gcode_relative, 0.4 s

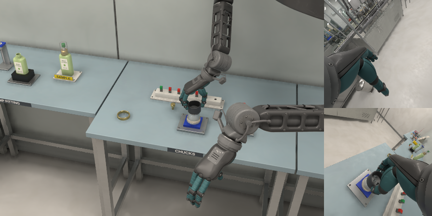R 181 -348 109, -6 3 -100, 79 -61 -6, 49, tips 15 14 124, 21 78 125, 4 78 126, -12 71 122. L 599 95 292, 0 0 -100, -100 0 0, 96, tips 15 12 123, 21 -106 124, 4 -106 125, -13 -107 122. Base. Camera 1210 593 1171, -53 -59 -61, -74 67 0

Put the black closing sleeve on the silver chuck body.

T1 G91 G1 X-0.3 Y-0.3 Z-8.2 A-1.5 B-2.2 C0.0 S34.5
